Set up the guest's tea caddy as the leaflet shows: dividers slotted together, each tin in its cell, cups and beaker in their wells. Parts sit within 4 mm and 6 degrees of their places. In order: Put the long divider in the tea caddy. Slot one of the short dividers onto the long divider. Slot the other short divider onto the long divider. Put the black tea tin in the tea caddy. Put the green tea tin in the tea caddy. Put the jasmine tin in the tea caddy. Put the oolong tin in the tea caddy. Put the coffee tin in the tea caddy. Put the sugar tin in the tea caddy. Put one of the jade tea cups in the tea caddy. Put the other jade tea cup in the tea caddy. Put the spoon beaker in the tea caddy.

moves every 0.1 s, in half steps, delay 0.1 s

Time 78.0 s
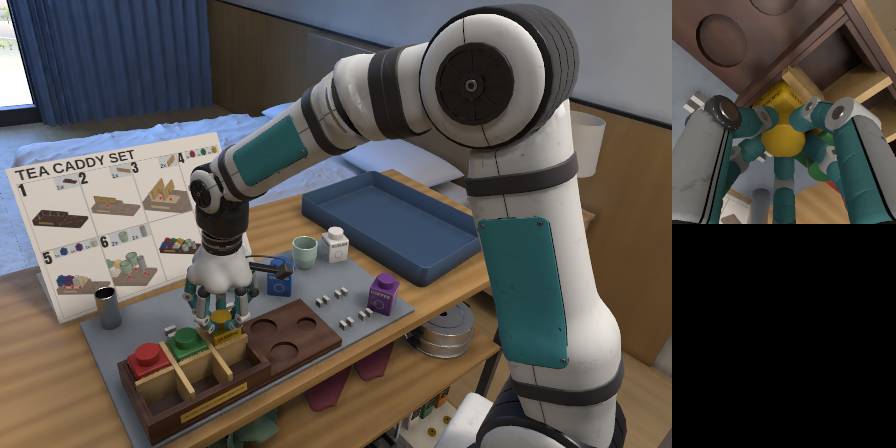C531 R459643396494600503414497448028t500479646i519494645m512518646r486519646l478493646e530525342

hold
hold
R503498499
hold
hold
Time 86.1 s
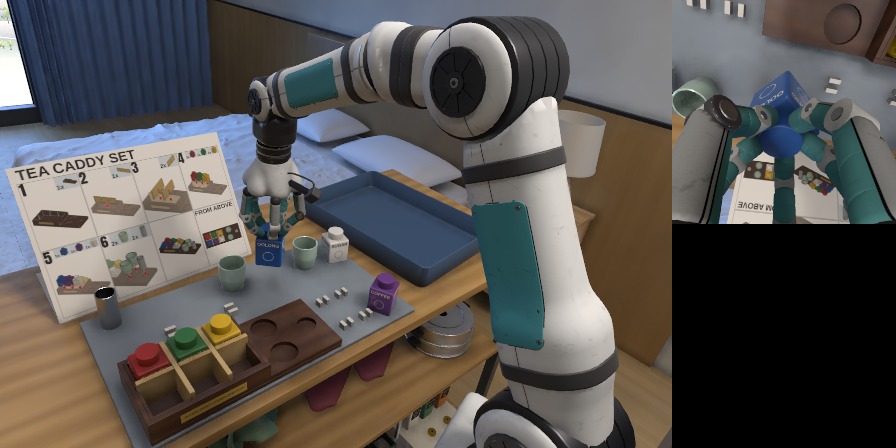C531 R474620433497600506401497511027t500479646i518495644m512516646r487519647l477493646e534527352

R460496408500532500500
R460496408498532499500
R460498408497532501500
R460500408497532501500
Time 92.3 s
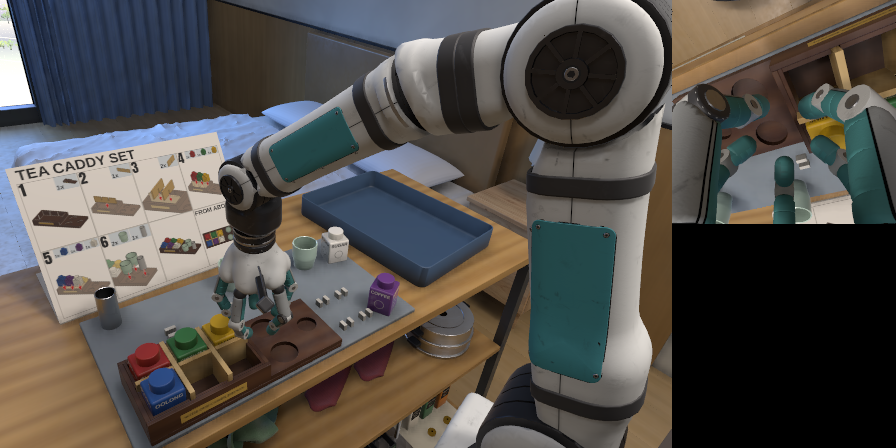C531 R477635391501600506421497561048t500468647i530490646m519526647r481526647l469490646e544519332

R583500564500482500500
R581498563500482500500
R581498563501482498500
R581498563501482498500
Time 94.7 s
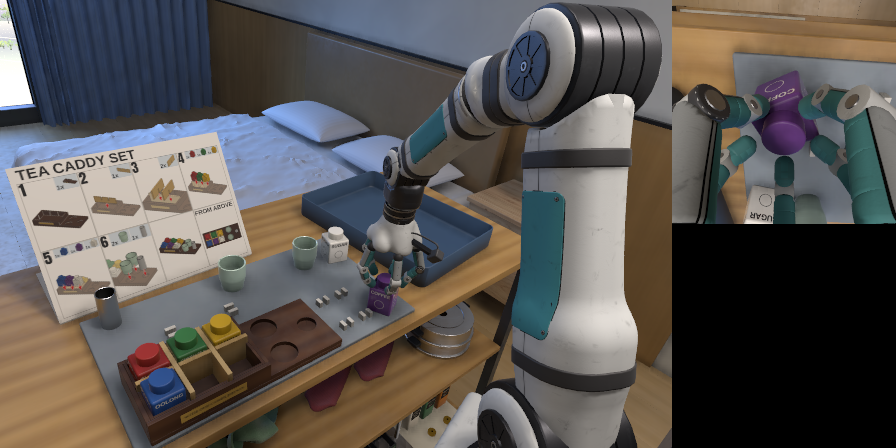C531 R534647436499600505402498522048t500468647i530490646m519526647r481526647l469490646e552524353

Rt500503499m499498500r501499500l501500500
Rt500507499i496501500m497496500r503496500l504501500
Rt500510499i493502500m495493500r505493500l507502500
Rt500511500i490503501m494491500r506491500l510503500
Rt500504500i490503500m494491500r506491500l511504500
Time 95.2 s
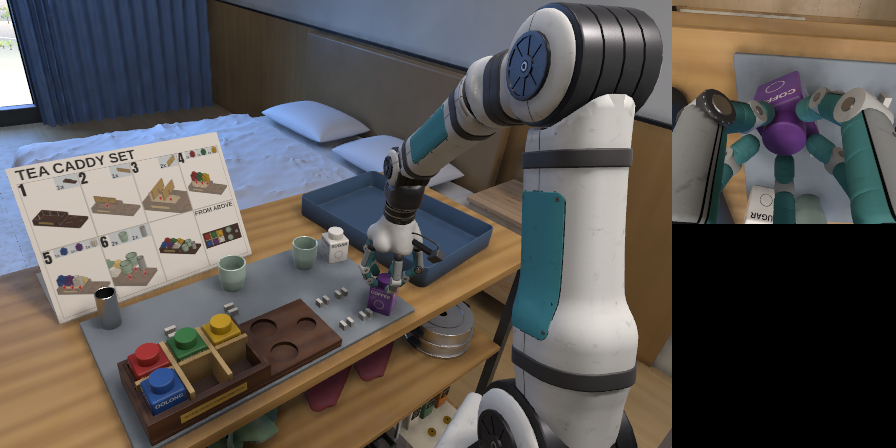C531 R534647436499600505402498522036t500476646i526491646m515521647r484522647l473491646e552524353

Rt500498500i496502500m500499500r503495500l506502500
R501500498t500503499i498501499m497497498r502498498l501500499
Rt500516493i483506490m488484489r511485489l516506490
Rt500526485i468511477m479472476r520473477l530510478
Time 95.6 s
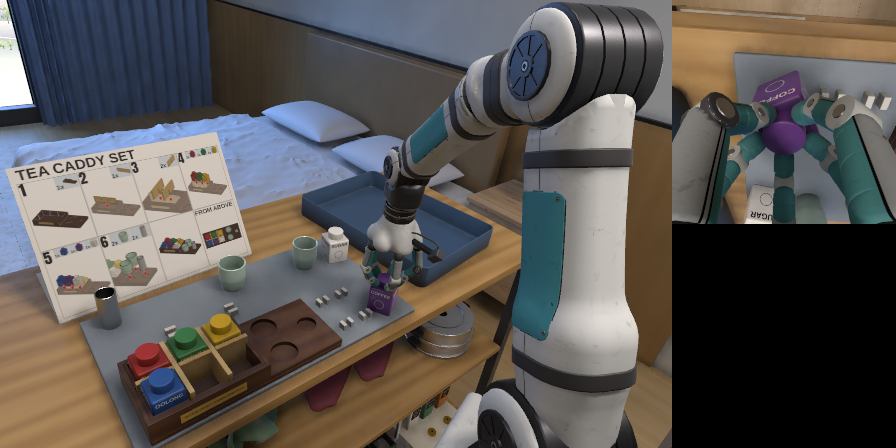C531 R534647436499600505402498522031t500477647i523492647m514519648r486519647l478492647e552524353

Rt500532478i460513467m474464465r525465466l539513468
hold
hold
R500484500i462512469
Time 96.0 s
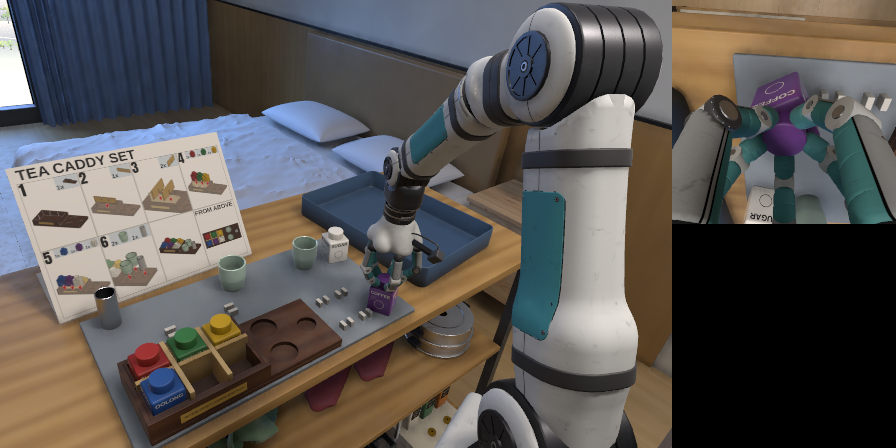C531 R534647436499600505402498522028t500479646i520493646m513518647r487518646l480493645e552524353

R499468497
R494444494
R486426485500504500500
R467424471500508500500
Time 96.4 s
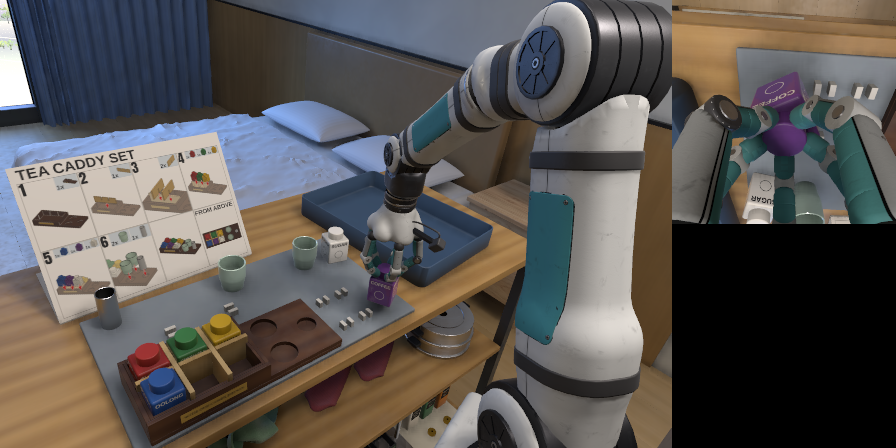C531 R533636435499600506403498523028t500479646i520493646m513518647r487518646l480493645e553521346

R447436456498510499500
R433462445498512499500
R426484441500512500500
R423494438500514500500
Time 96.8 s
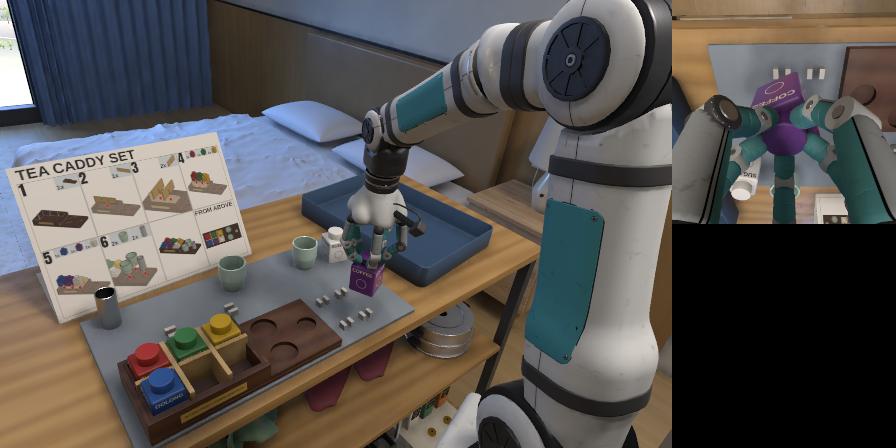C531 R519627424500600506405498531028t500479646i520493646m513518647r487518646l480493645e552519336

R421496437497514501500
R422500436497514501500
R423500438499514502500
R423498438499514502500
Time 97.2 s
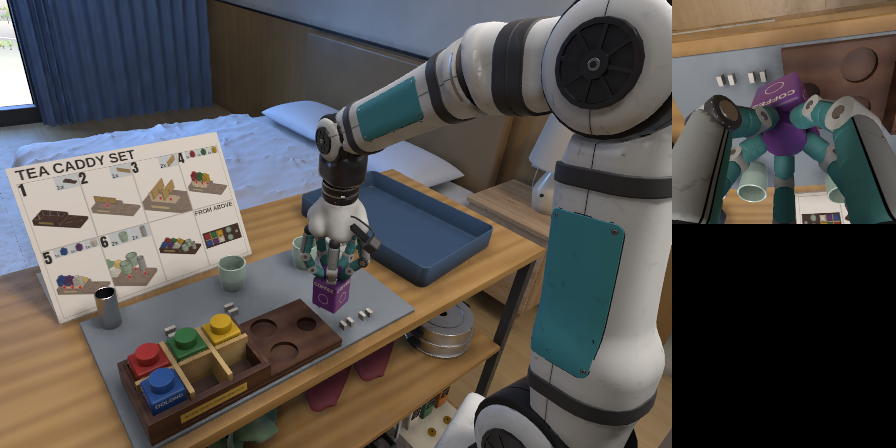C531 R503627412501600505408499540028t500479646i520493646m513518647r487518646l480494645e551518332

R423498438497514501500
R423500438497514501500
R423500438499514502500
R423498438500514500500
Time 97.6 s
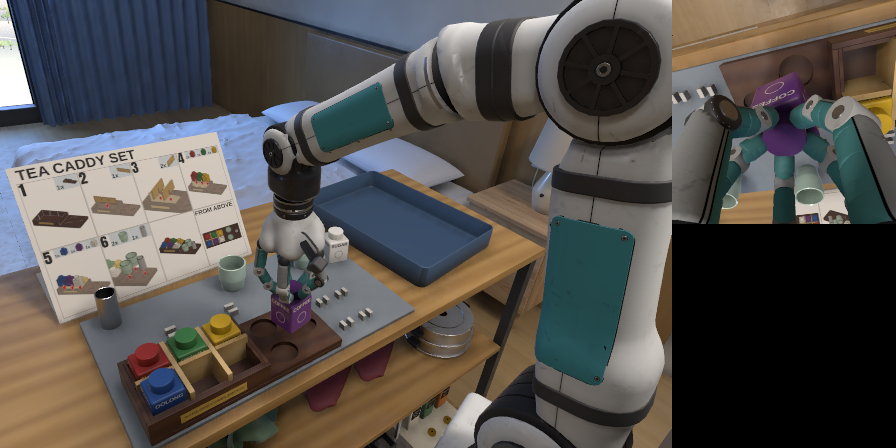C531 R484627396501600505414499551028t500479646i520493646m513518647r487518646l480494645e548518330

R423498438498514499500
R423498438497514501500
R425500439499514502500
R426498441499514502500
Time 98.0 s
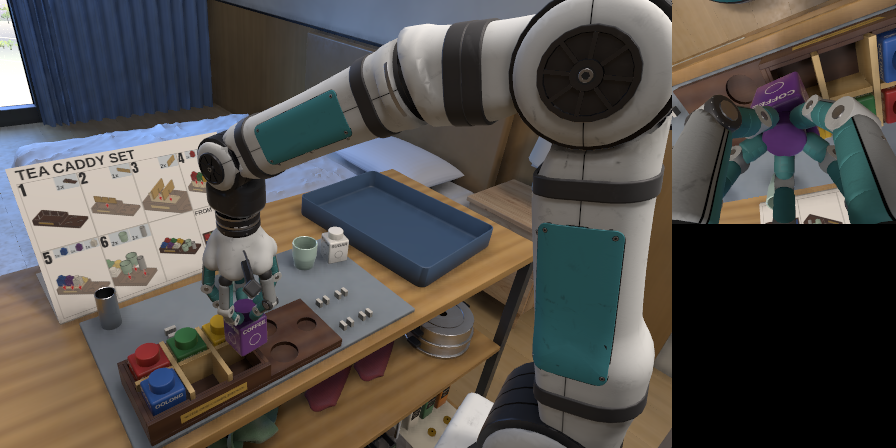C531 R467627383503600505420499560028t500479646i520493646m513518647r487518646l480494645e542519330

R435500448499512502500
R458508466499508502500
R482514484497504501500l537511470
R495510494
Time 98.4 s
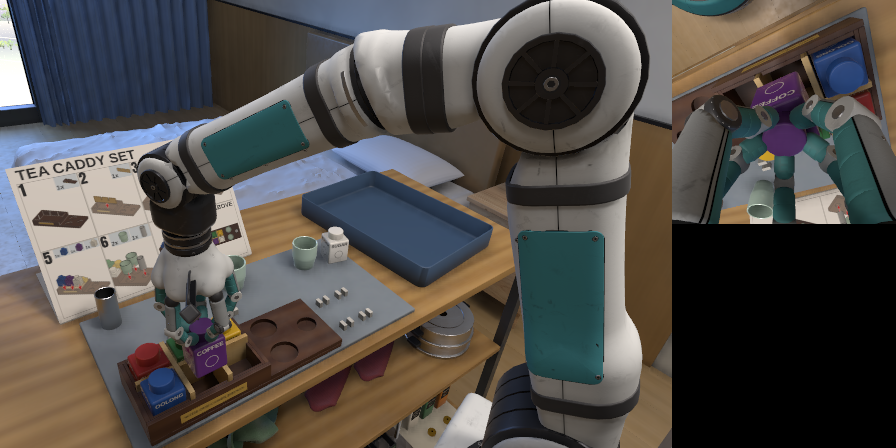C531 R457629375503600505424499565028t500479646i521493646m513518647r487518646l480494645e537521331

R500502500499500502500
hold
R504498501
hold
hold
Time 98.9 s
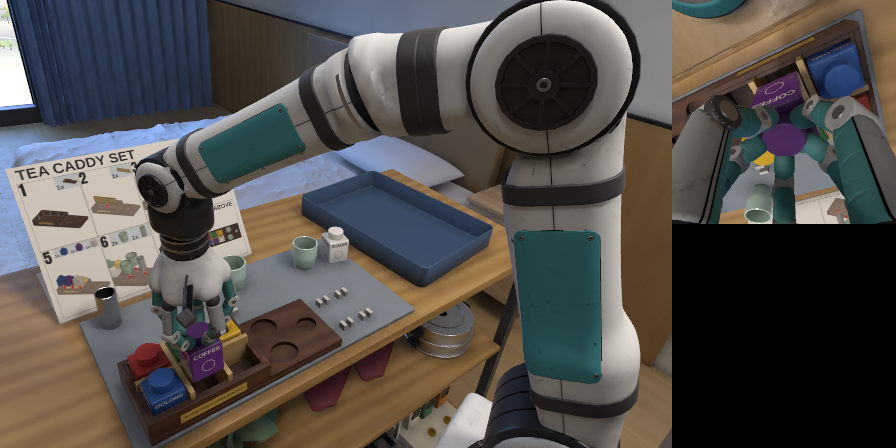C531 R456630374502600504424499565028t500479646i520493646m513518647r487518646l480493645e536521331

R504498501
R506498502
hold
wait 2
R503502499499500502500
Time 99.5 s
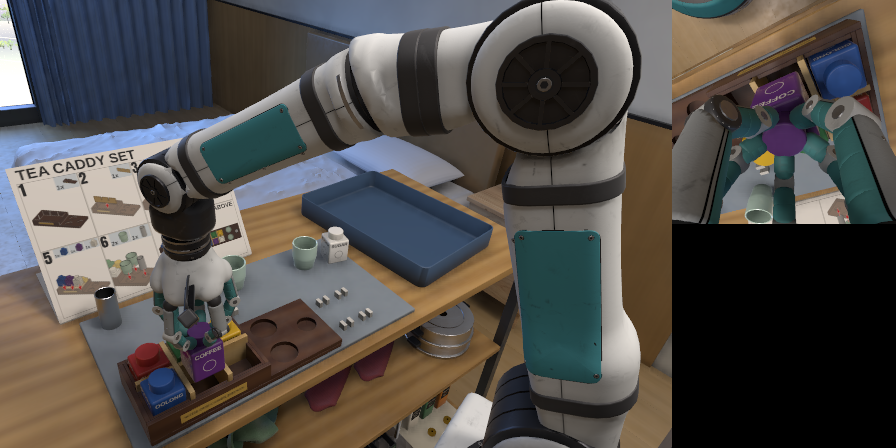C531 R456630375502600504424499565028t500479646i520493646m513518647r487518646l480493645e536521331

R503506499501502504500
R504510499
R504516499
R504530501
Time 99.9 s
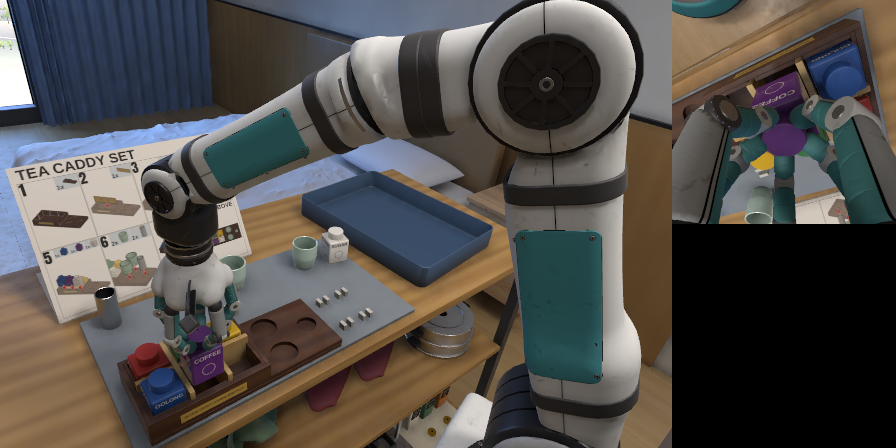C531 R456633374500600504425497566028t500479646i520493646m513518647r487518646l480493645e536521331

R502540501
R502542501
R502540501
R504530501
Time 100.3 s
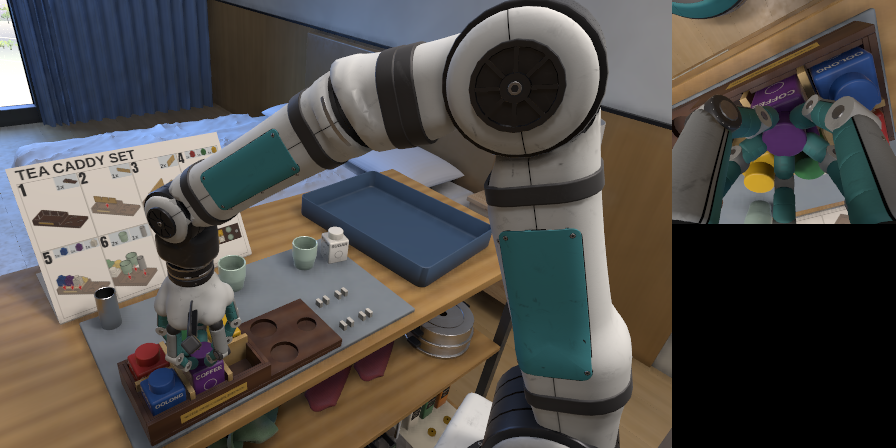C531 R456642374500600504425498566028t500479646i520493646m513518647r487518646l480493645e531523333

R504518499
hold
hold
hold
R502498501t500524486i470510479m479472477r520472477l530509480
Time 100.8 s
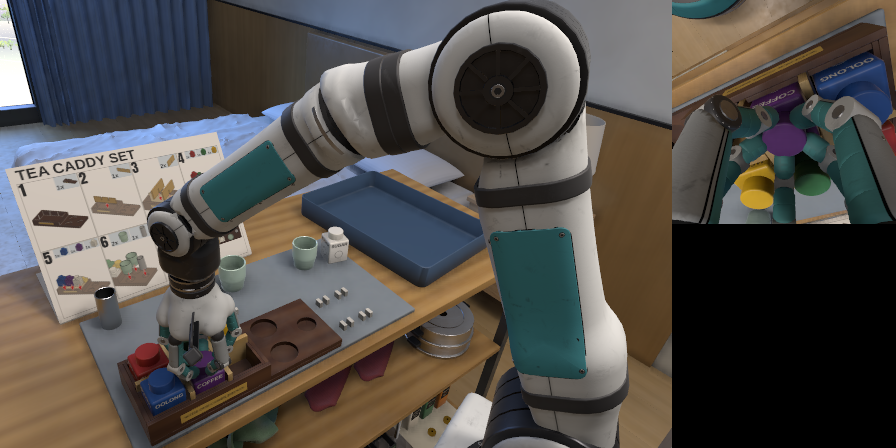C531 R456645374500600504425497566028t500479646i521493646m513518647r487518646l479493645e530523334

Rt500509496i489504495m492489494r508489494l511503495
Rt500499500i500500501m500500501r500500501l500500501
Ri501500500m501500500r500501500l499500500
Rt500500499i500500499m500500499r500500499
Rt500500499i500500499m500500499r500500499l500500499
Rt500498499i502499499m501502499r499502499l498499499
Rt500493499i506498499m504506499r496505499l493498499
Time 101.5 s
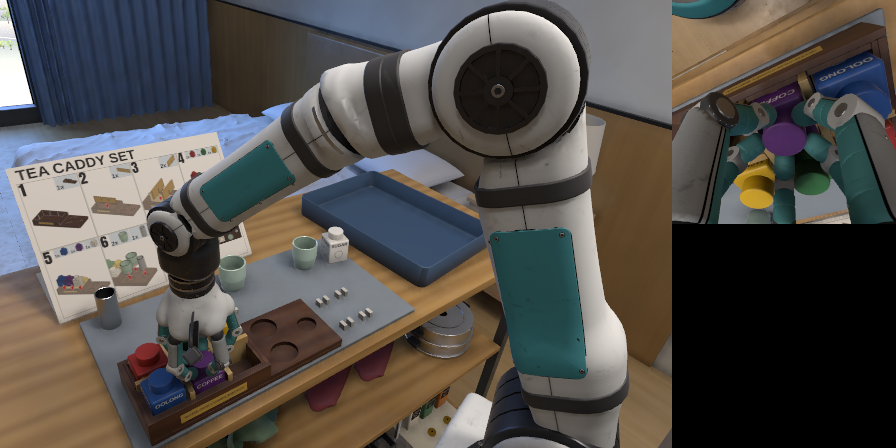C531 R456644374500600504425497566034t500476646i523492646m515520647r486521647l477492646e530523334

Rt500490500i509497500m505508499r494507500l490497500
Rt500493501i506498501m504505500r496505500l493498501
Rt500497501m502502500l497499501
hold
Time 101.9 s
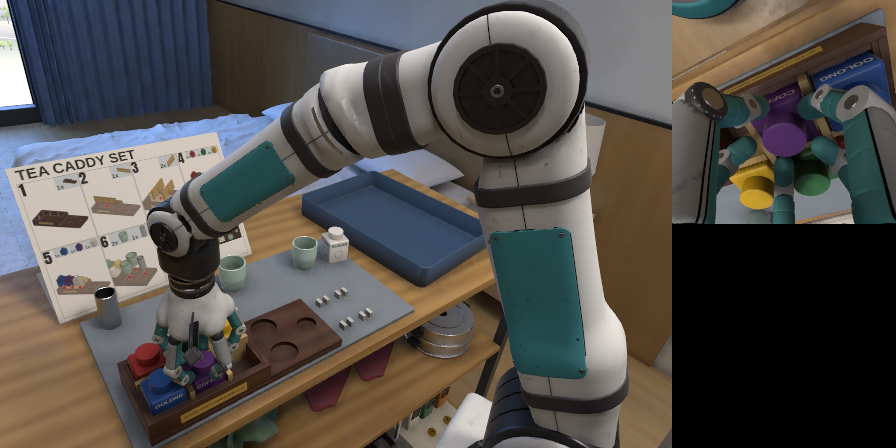C531 R456645374500600504425497566049t500467647i531490647m519526646r481526646l469490646e530523334

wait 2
R504484501
R505470504
R514456523r500499500
R525452548500502500500
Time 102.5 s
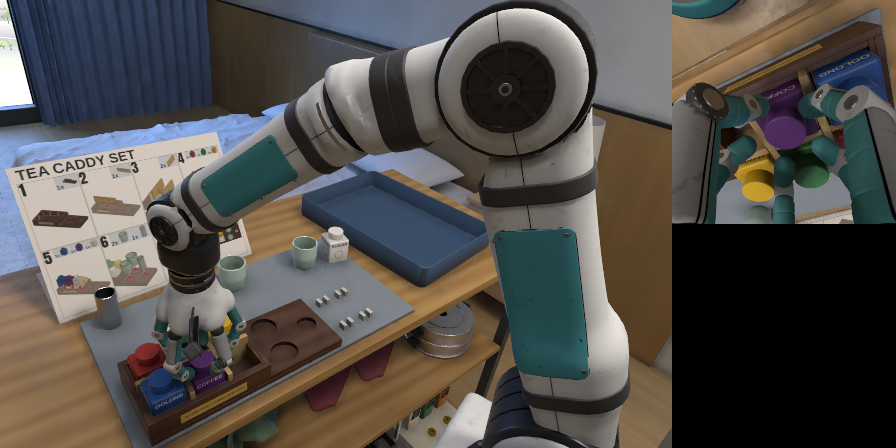C531 R456641375500600504425497566049t500468647i531490647m519526646r481526646l469490646e532522333

R539468571499506502500m499500500
R544488585501506503500
R547498590502506501500
R549500591502506501500
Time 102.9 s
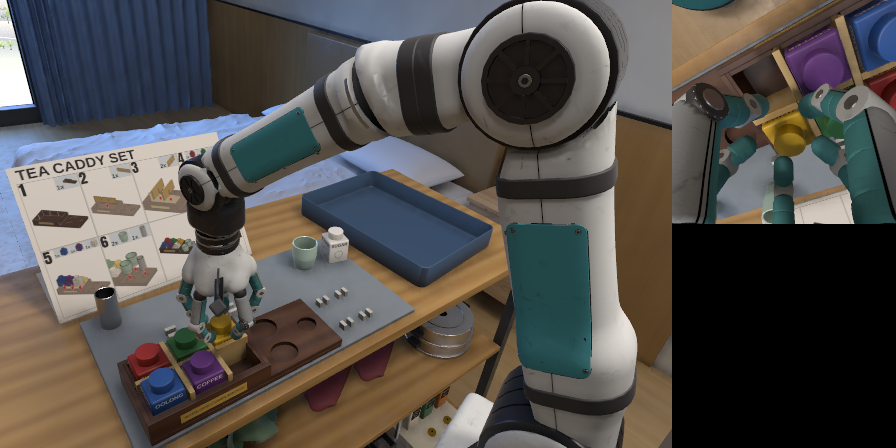C531 R463635389499600504427496568049t500467647i531490647m519526646r481526646l469490646e536521335

R548500593502506501500
R548498593502506501500
R549498591502506501500
R547498590502506501500
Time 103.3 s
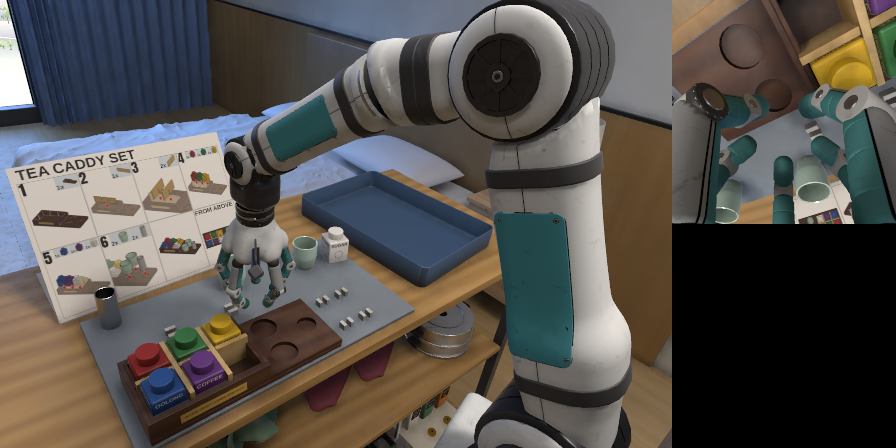C531 R473635409499600505430496571049t500467647i531490647m519526646r481526646l469490646e536523342

R547498590502506501500
R547498590502506501500
R549498591502506501500
R549500591502506501500
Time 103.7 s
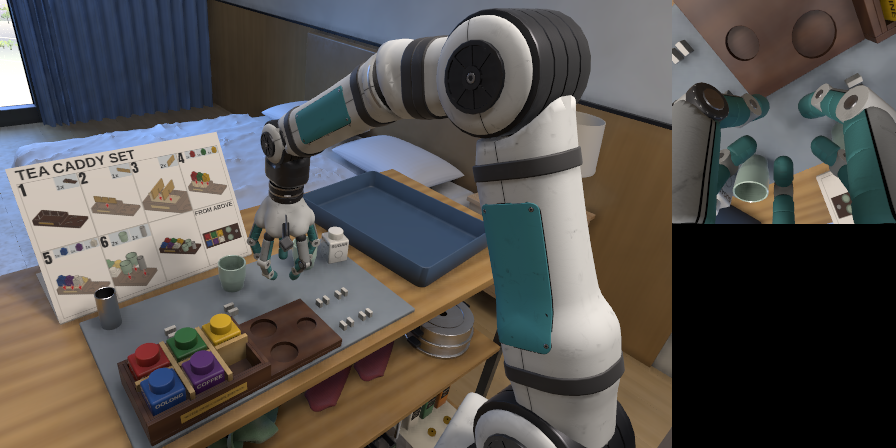C531 R485635432498600505434495575049t500467647i531490647m519526646r481526646l469490646e537527354

R547500590502506501500
R547498590502506501500
R547498590504506501500
R547498590504506501500
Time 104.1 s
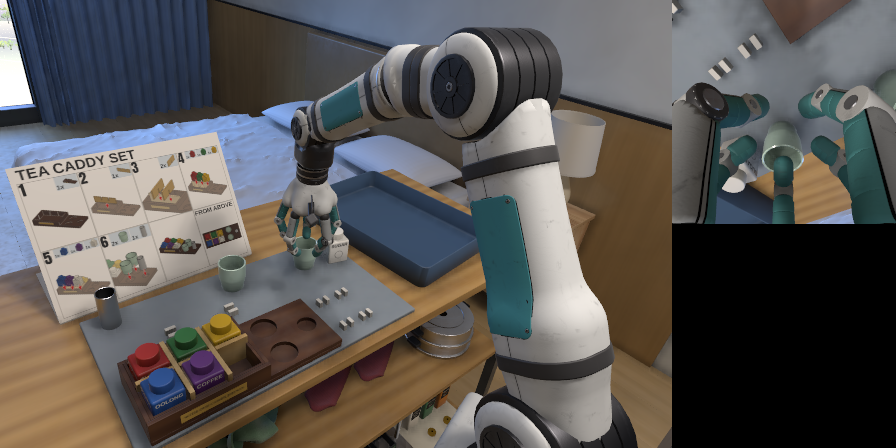C531 R494635450498600505437494577049t500467647i531490647m519526646r481526646l469490646e537531363

R547498590502506501500
R546500588502506501500
R542510580502506501500
R537520568502506501500
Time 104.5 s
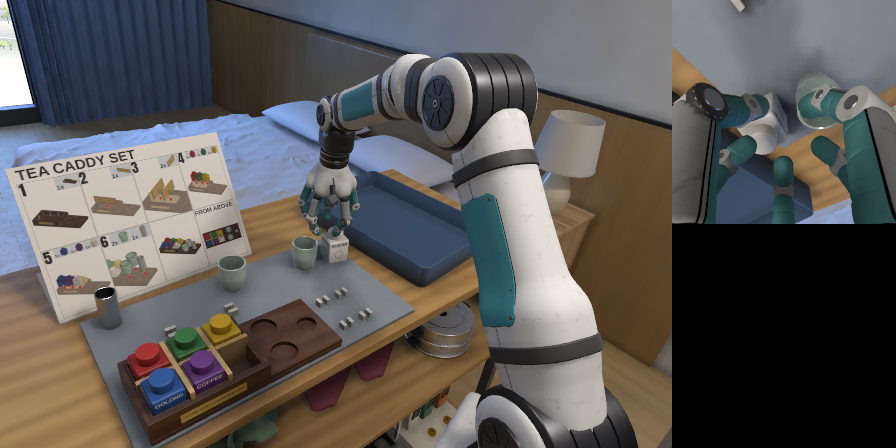C531 R504635470497600506440493580049t500467647i531490647m519526646r481526646l469490646e538539375

R522526543
R508526515
R502514501
hold
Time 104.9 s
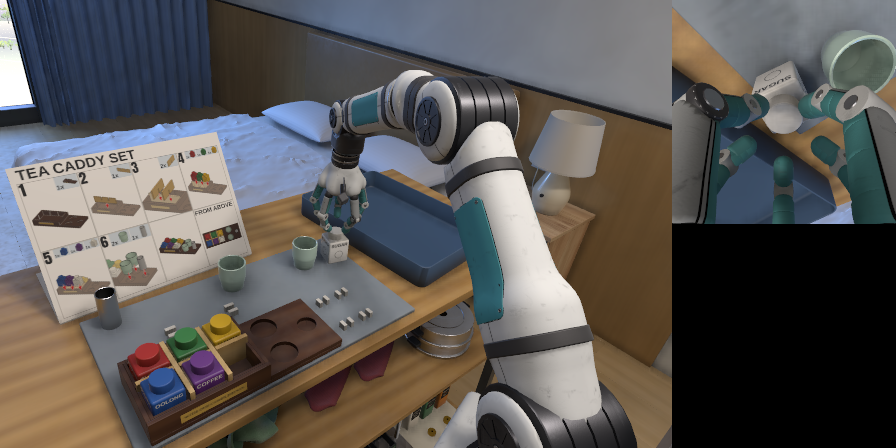C531 R509641480497600507443493582049t500467647i531490647m519526646r481526646l469490646e539547383

hold
hold
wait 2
R499498496
R497498495
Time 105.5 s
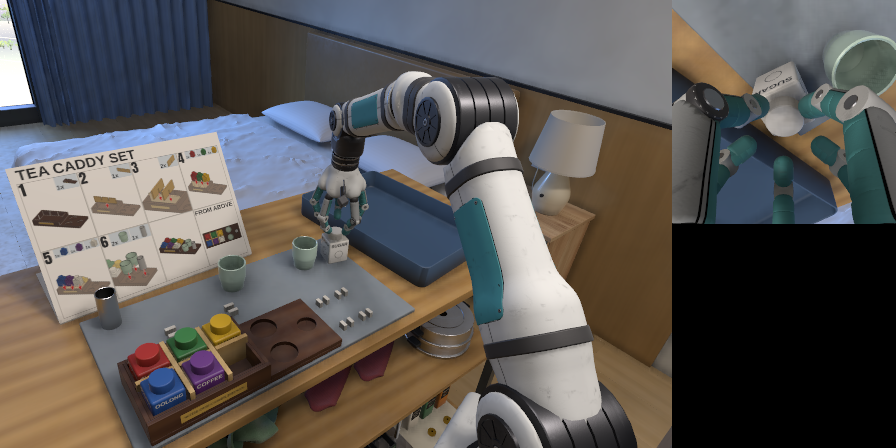C531 R509641480497600507443493581049t500467647i531490647m519526646r481526646l469490646e539547383

hold
hold
hold
R501508496
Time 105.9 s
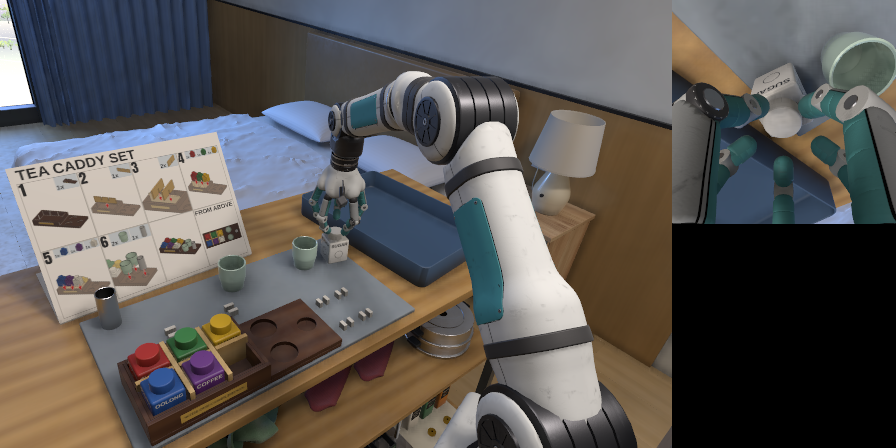C531 R508641480497600507443493581049t500467647i531490647m519526646r481526646l469490646e539546383

R503520497501502498500
R503524499
R501520498
R501510498
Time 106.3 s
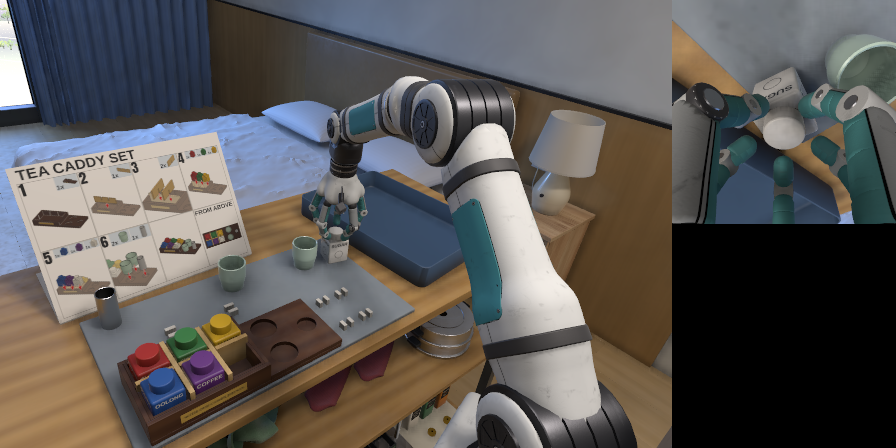C531 R509646480498600507443493582049t500467647i531490647m519526646r481526646l469490646e539548383

hold
hold
Rt500504500i496501500m499498500r502498500l503501500
Rt500507500i493502500m497495500r504495500l506502500
Rt500510500i490503500m495492500r506493500l509503500
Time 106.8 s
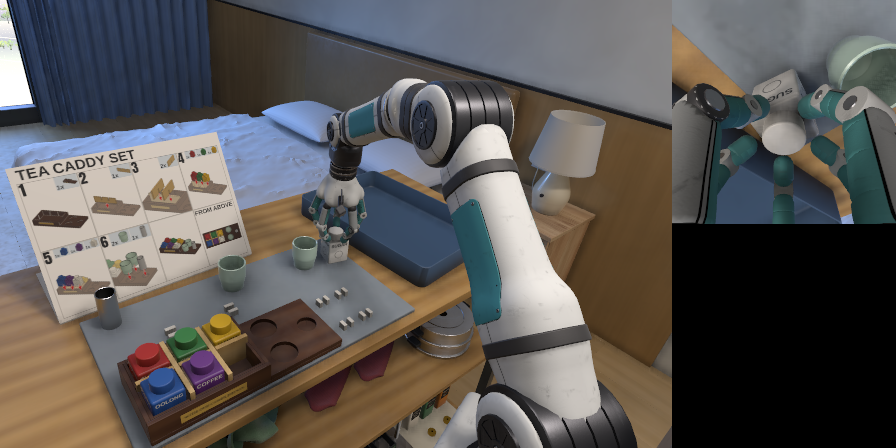C531 R509647479498600507443493582046t500469647i529490647m518526646r482525646l470490646e538548384

Rt500511500i489504500m494491500r507491500l510503500
Rt500505500i494502500m494491500r506492500l510503500
Rt500500499i499500499m499500500r500501500l502501500
Rt500513493i482506490m490487491r510486491l515505491
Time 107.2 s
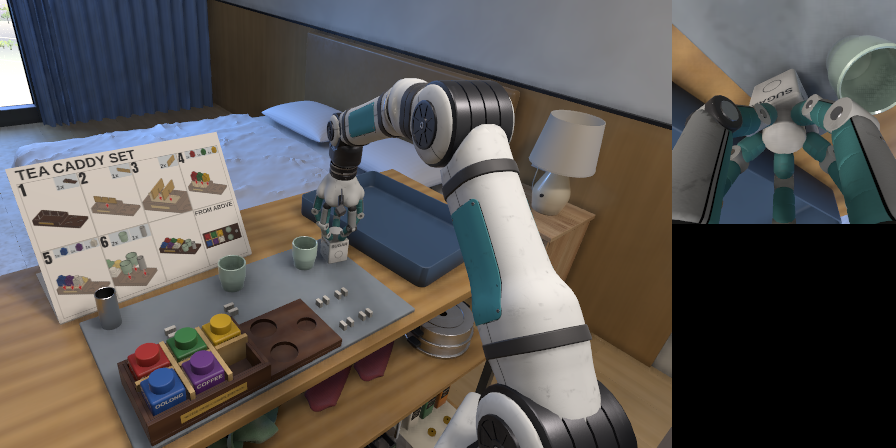C531 R509646479498600508443493582031t500477648i522493648m514519648r486519648l478493648e538548384

Rt500524486i468511478m482475479r518475479l529510479
Rt500530480i460513468m476468469r524467469l538512469
Rt500530479i460513466m476467468r524466467l538512468
hold
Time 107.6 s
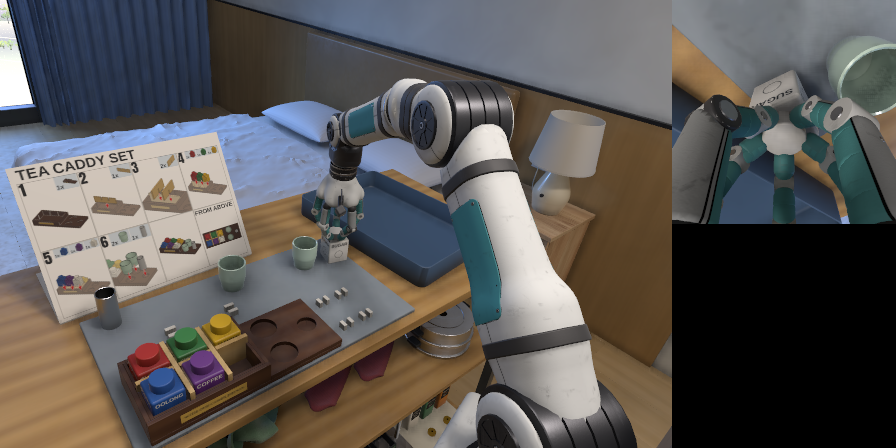C531 R509647479498600507443493582028t500479646i520494646m513518646r487518646l479494646e538548384

Rm477467468
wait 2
R501484498
R501466498
R501436496
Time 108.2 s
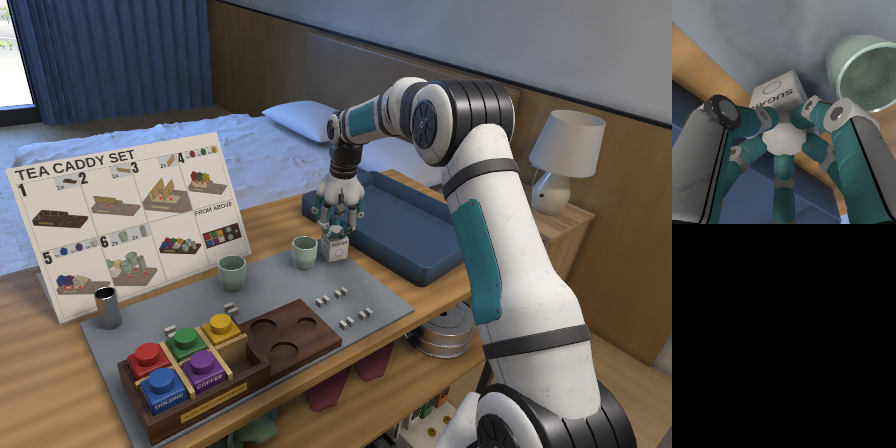C531 R509645480498600507443493582028t500479646i520494646m513518646r487518646l479494646e539548383

R499416491
R492406479500498500500
R483412459500496500500
R474432435500496500500
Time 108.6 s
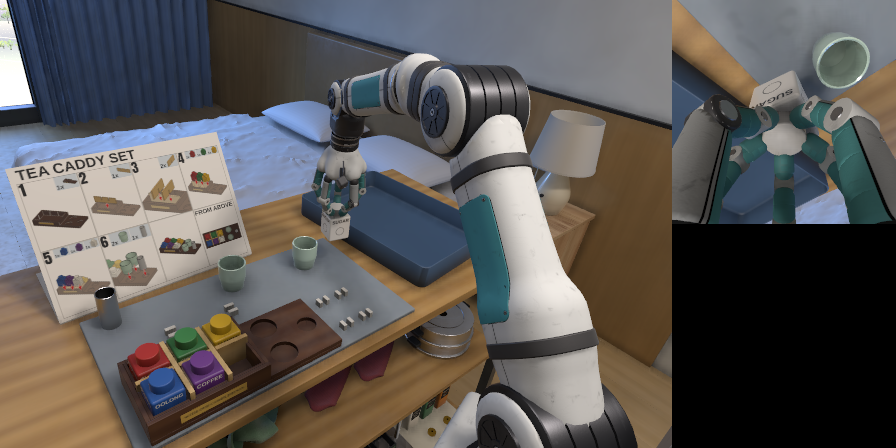C531 R507625475498600508442493581028t500479646i520494646m513518646r487518646l479494646e540540376

R466458416500494500500
R462480406498494499500
R462492402498494499500
R462496402497494501500
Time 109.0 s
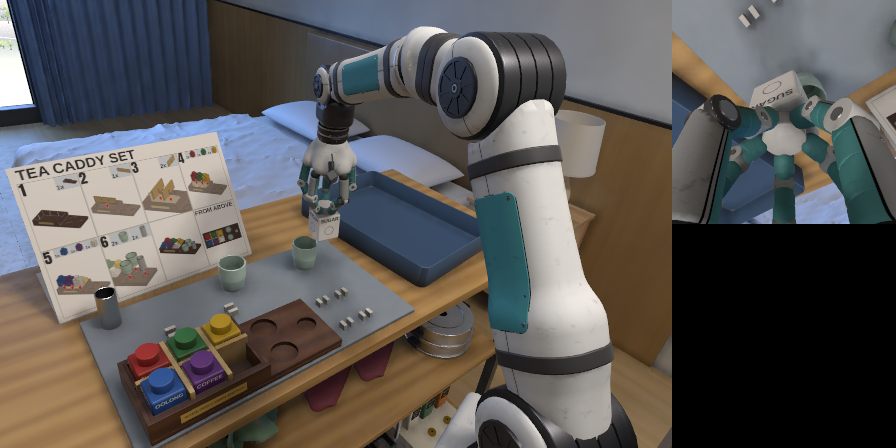C531 R500620458498600507439493579028t500479646i520494646m513518646r487518646l479494646e540532365

R461496404497492501500
R461498404498492499500
R461500404498494499500
R461498404497494501500
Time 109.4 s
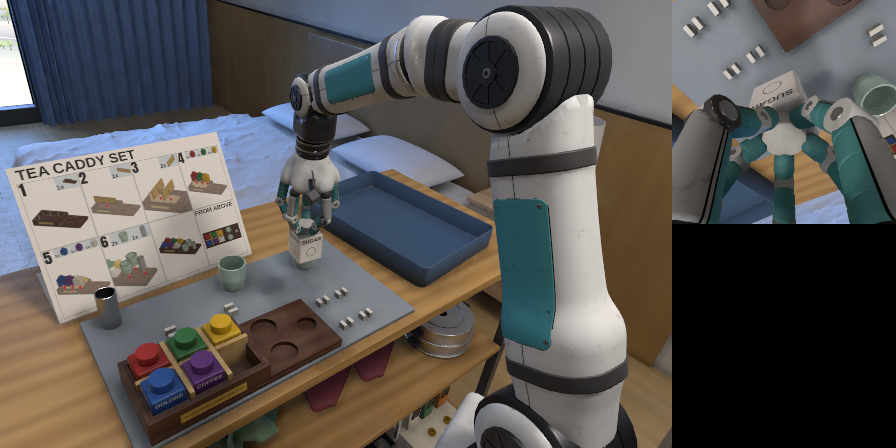C531 R490620435498600507435493575028t500479646i520494646m513518646r487518646l479494646e541524348

R461496404497494501500
R461498404498492499500
R461498404498492499500
R463498404497494501500
